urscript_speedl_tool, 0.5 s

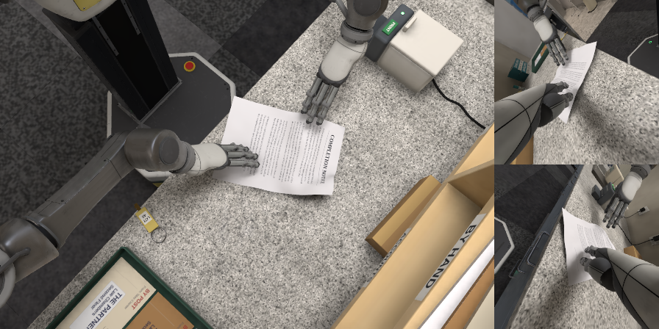R -94 924 187, -4 94 -33, 87 20 45, 40, tips 30 105 101, 29 155 105, 5 166 110, -19 156 105. L 211 898 407, 31 95 -6, 64 -16 75, 39, tips 30 -105 101, 29 -155 105, 4 -166 110, -19 -156 105. Camera 953, -1 97 23, 100 1 0

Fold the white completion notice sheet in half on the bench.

speedl(in_tool([-0.109, 0.055, 0.017, -0.05, -0.04, -0.17]), a=5) # right
rq_move(157) # right
set_thumb([0.000, 0.000, 0.000]) # right
set_index([0.000, 0.000, 0.000]) # right
set_middle([0.000, 0.000, 0.000]) # right
set_ring([0.000, 0.000, 0.000]) # right
speedl(in_tool([-0.003, -0.023, 0.053, -0.09, 0.03, -0.24]), a=5) # left
rq_move(160) # left
set_thumb([0.000, 0.000, 0.000]) # left
set_index([0.000, 0.000, 0.000]) # left
set_middle([0.000, 0.000, 0.000]) # left
set_ring([0.000, 0.000, 0.000]) # left
